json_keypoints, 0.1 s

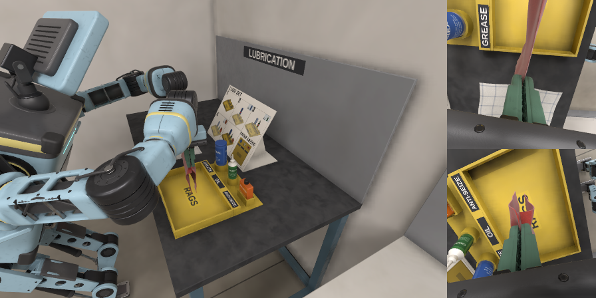R 520 -134 196, 1 1 -100, -100 2 -1, 2. L 525 72 198, 0 1 -100, -100 3 0, 2. Base. Camera 439 -741 629, 26 80 -53, 95 -32 -1
{"right": {"points": [519.7, -134.9, 316.0, 531.7, -134.2, 196.1, 509.3, -133.7, 195.9]}, "left": {"points": [524.9, 71.2, 318.5, 513.8, 72.7, 198.5, 536.2, 72.0, 198.5]}, "base": [0.0, 0.0, 0.000]}

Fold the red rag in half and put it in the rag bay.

{"right": {"points": [520.6, -133.2, 315.8, 531.3, -133.0, 195.9, 511.3, -132.6, 195.8]}, "left": {"points": [526.0, 73.2, 317.9, 515.9, 74.4, 197.9, 535.9, 73.8, 197.9]}, "base": [-1.1, -2.5, -0.006]}
